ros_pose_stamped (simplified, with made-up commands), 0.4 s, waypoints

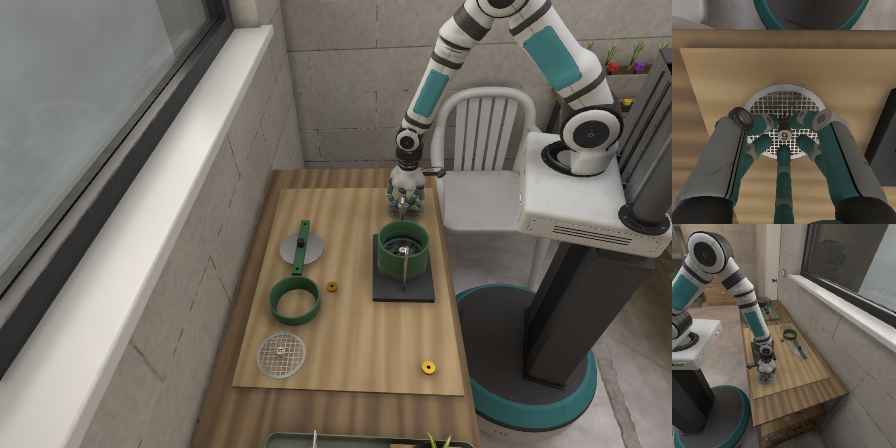R 462 -13 35, -1 0 -100, 62 79 0, 32, tips 0 -24 147, 23 -8 147, 14 20 147, -14 20 147, -23 -7 147. Base. Camera 299 939 903, 28 -65 -70, -94 -33 -6
pose: {position: {x: 0.4617, y: -0.0128, z: 0.0351}, orientation: {x: -0.326, y: -0.945, z: 0.001, w: 0.003}}
gripper: {position: 0.0325}
thumb: {thumb_x: 0.0000, thumb_y: -0.0241, thumb_z: 0.1465}
index: {index_x: 0.0228, index_y: -0.0075, index_z: 0.1466}
middle: {middle_x: 0.0139, middle_y: 0.0199, middle_z: 0.1466}
ring: {ring_x: -0.0144, ring_y: 0.0195, ring_z: 0.1467}
little: {little_x: -0.0231, little_y: -0.0075, little_z: 0.1466}
base: {forward: 0.0000, left: 0.0000, turn_left: 0.000}

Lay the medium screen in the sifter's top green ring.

pose: {position: {x: 0.4615, y: -0.0125, z: 0.0297}, orientation: {x: -0.326, y: -0.945, z: 0.001, w: 0.002}}
gripper: {position: 0.0298}
thumb: {thumb_x: 0.0000, thumb_y: -0.0221, thumb_z: 0.1465}
index: {index_x: 0.0208, index_y: -0.0065, index_z: 0.1466}
middle: {middle_x: 0.0130, middle_y: 0.0179, middle_z: 0.1466}
ring: {ring_x: -0.0133, ring_y: 0.0178, ring_z: 0.1467}
little: {little_x: -0.0213, little_y: -0.0066, little_z: 0.1466}
